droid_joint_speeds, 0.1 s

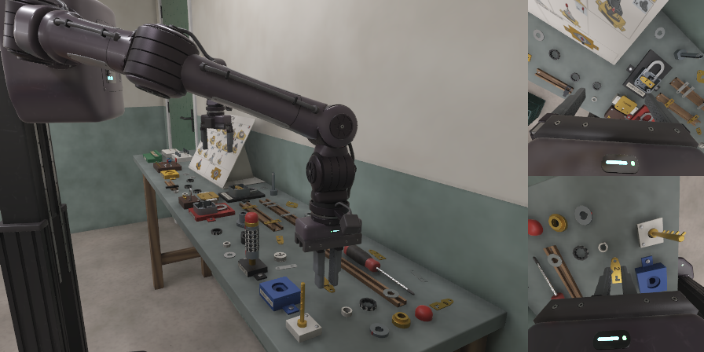R joints 77 37 -102 44 -68 6 -1, 588 -388 52, 0 0 -100, -98 -19 0, 18. L joints 121 78 -133 117 -75 -1 -3, 381 363 171, 0 0 -100, 77 -64 0, 110. Torso joints 852. Base. Camera 409 -973 411, 10 96 -26, 99 -11 -1

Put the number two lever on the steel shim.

[0.21, 0.30, -0.03, 0.94, -0.09, -0.21, -0.40, 0.88, -0.01, -0.01, 0.00, -0.01, 0.01, 0.01, 0.00, 0.00, 0.000, 0.000, 0.000, 0.00]
